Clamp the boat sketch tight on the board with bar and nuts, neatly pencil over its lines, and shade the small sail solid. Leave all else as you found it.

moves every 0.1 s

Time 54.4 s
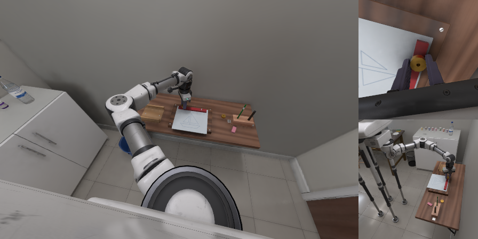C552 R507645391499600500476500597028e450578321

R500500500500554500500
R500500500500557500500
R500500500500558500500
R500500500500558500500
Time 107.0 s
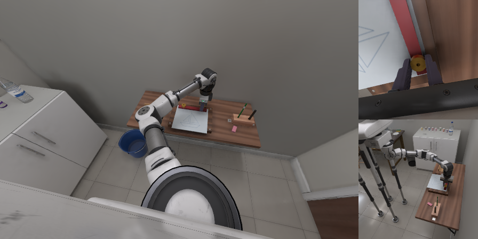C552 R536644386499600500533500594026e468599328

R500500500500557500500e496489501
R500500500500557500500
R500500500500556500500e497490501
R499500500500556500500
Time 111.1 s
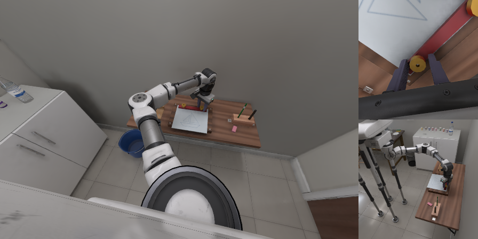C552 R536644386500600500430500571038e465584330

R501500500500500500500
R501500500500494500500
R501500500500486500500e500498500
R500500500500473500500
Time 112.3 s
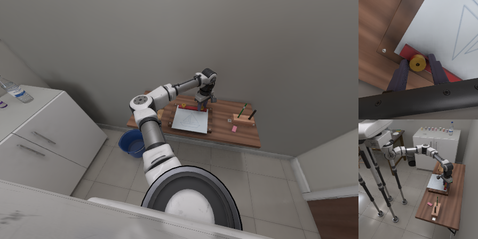C552 R536644386499600500427499432038e466586330

R500500500501449500500
R500500500500458500500
R500500500500470500500
R500498500500482500500
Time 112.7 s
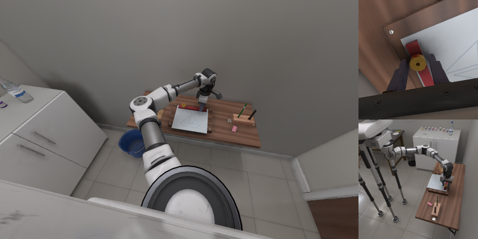C552 R536644386500600500472500404038e466587329

R500494500500490500500
R501488500500491500500
R502484499501488500500e498490500
R506485497502486498500
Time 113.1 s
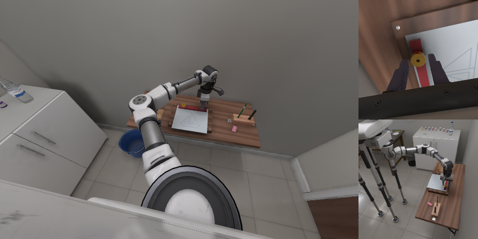C552 R537639385500600501487501401038e466586330

R510489495504485496500
R516495492506485494500
R521499490508485493500
R525502487508485491500
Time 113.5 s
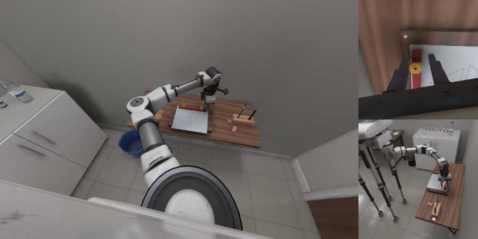C552 R544637382507599511508510401038e463587328

R526503487508485490497e494512495
R526503487508485489500e495513495
R526503487508486489500e498514496
R526503487508486488500e500517496
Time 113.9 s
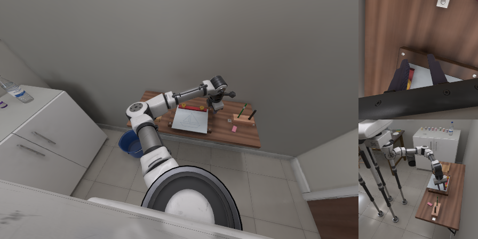C552 R554639377518595525531519407035e462593327

R526503487507486488500e500517496
R526503487507486487500
R526503487506486487500
R526503487506486486500
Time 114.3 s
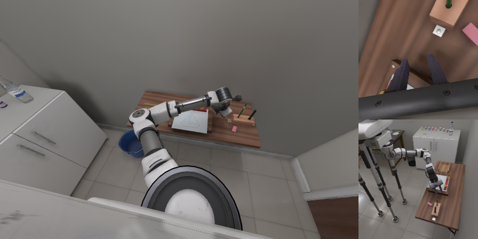C552 R565640372528588539552520417035e462600325

R526502487506487486497
R525502486506488486497
R525502486505488485500
R526502486505488484500e511528492
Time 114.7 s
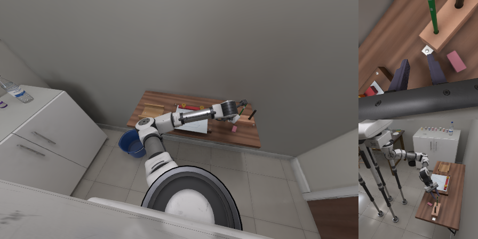C552 R575641366537577551569514429032e466612322

R526502487504489484500
R523501488504490486500
R519501490503492488500
R514501492502494491500
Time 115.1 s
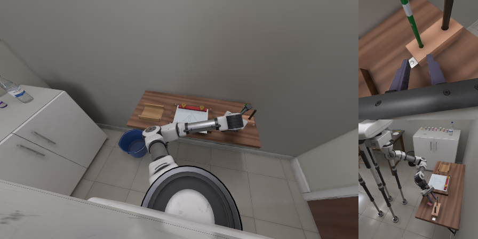C552 R584641362543567560580503440032e471622319

R509501495501497494500
R504500498501499497500
hold
hold
hold
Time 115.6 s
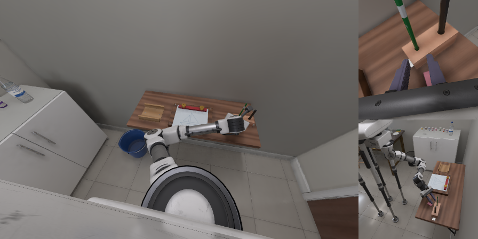C552 R586641361545564562581500441032e472626317

R502500502
R504500505
R507501510
R510500514500499500496e509495507
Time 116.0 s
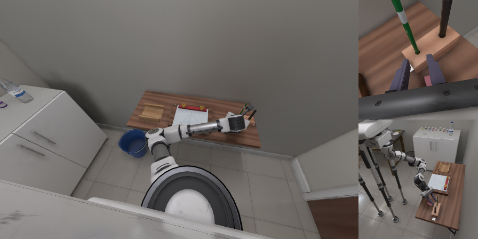C552 R588641364545565562581500441032e474625318

R511500515e510494508
R510500514500500500491
R509500512
R507499510
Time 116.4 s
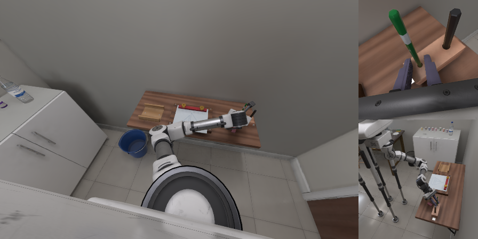C552 R592641369545565562581500441023e478623321

R505500506
R503500504
hold
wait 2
R500500500501500500477
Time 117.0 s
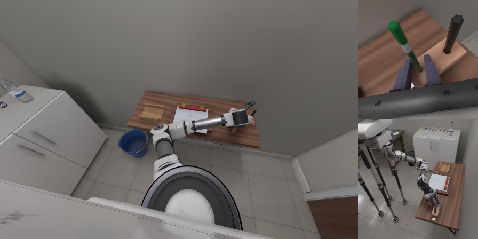C552 R593641371545565562581500441023e480623322

hold
hold
hold
hold
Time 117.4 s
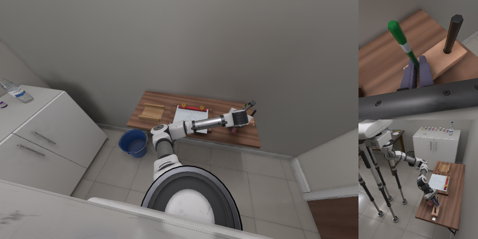C552 R593641371545564563581501441007e480623321

hold
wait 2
R500496500
R500491500
R500482500
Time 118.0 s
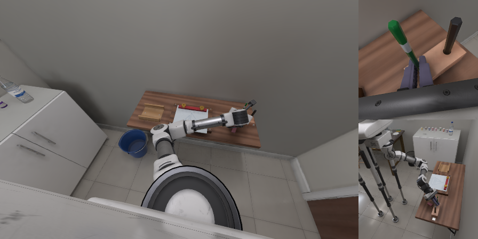C552 R593640371545564562581501441006e480623322

R499476500e501487508
R495474499e497486508
R489476499500501500500e490488504
R476484498499503500500e476494495
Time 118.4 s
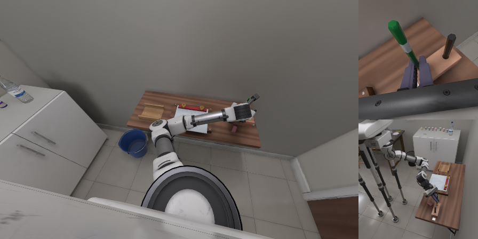C552 R591630370545564562581501441006e478618324

R464492497500504500500e463498486
R455499496500505500500
R452501496500505500500
R451502496499506500500
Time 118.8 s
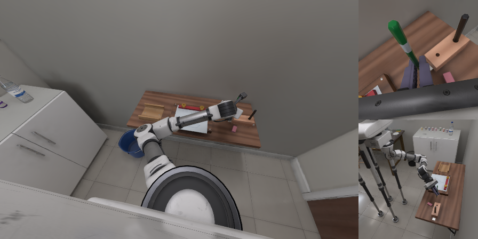C552 R574628369549564559577501436006e461618316

R451503495499506500500e452498465
R450503495500505500500e454494463
R450503495500505500500
R450503496499506500500
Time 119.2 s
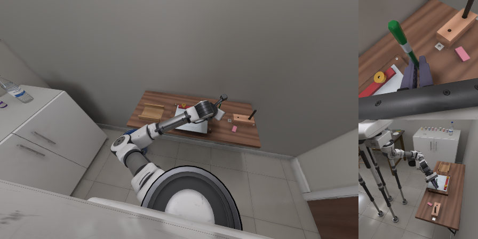C552 R554629367553564555572500430006e443617300

R450502496499506501500
R450502496500505501500
R451502495500505500500
R456502496500505500500e476487461
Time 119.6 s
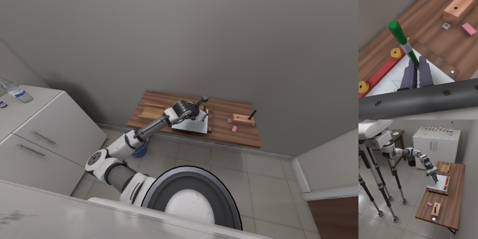C552 R534630364557565551566500425006e429613283

R463502497500505500500e482487469
R474502498e488491478
R483501498499502500500
R493500499
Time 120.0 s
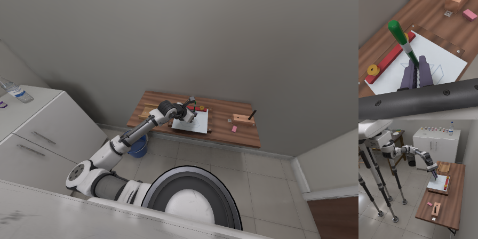C552 R522631363560565547562500422006e424609273

R498500500
hold
hold
R497503500
R495506499
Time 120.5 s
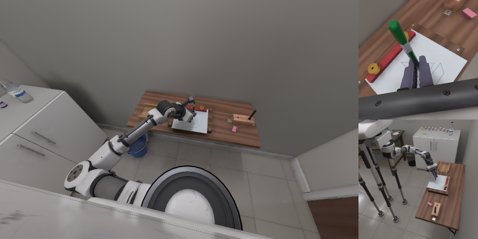C552 R521631363560565547562500421006e423609272

R493508499
R493508499
R495508500
R498507501
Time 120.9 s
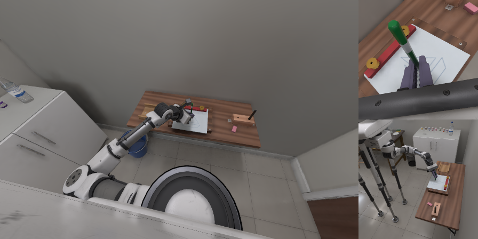C552 R518634363560565547562500421006e423611269

R500504503
R501502505
R502502509
R502502512
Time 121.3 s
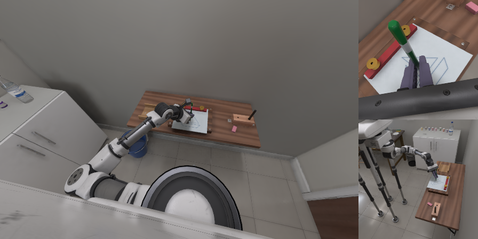C552 R519635364560565547562500421006e424611271

R503502513
R503502513
R503502513
R502502513
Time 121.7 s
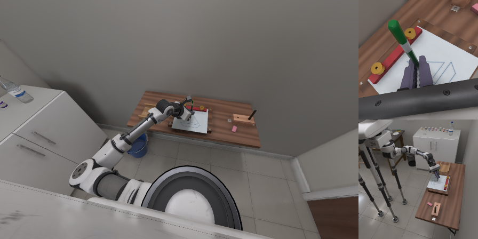C552 R520635369560565547562500421006e425611275

R503502513
R503502513
R503502513
R502502513
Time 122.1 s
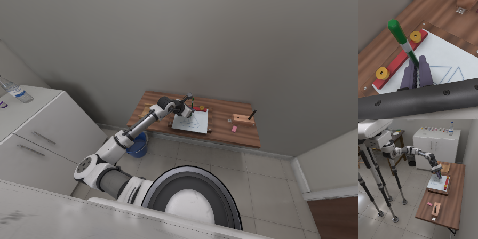C552 R520635374560565547562499421006e427611279

R503502513
R503502513e503497511
R503502513e503496511
R502502513
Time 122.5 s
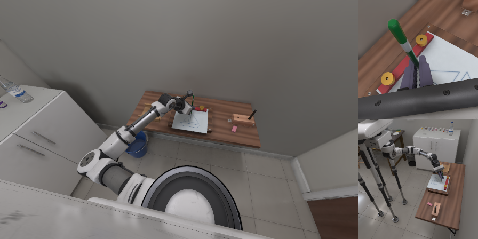C552 R521635379560565547562500421006e428609284

R502502511
R502502507
R501502504
hold
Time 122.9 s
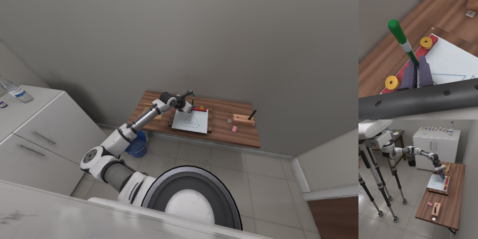C552 R522635382560565547562500421006e429609286

hold
hold
R502502498
R504502495
R506502489
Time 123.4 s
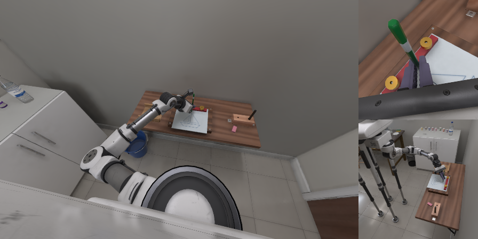C552 R522635381560565547562500421006e429609286

R508502485
R508502483
R508502483
R508502484
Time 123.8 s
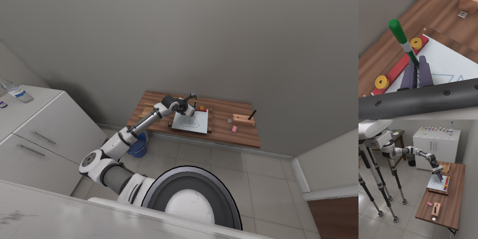C552 R525635375560565548562500422006e428611283

R508502484
R508502484500500500500
R508502483
R508502483e498500495
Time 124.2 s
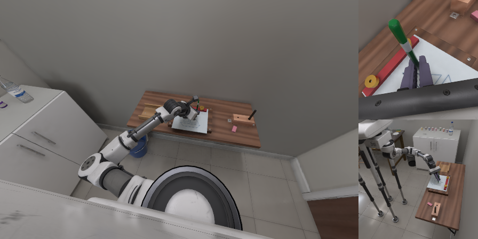C552 R528635369560564548562501422006e428613280

R508502484
R508502483
R508502483
R507502486
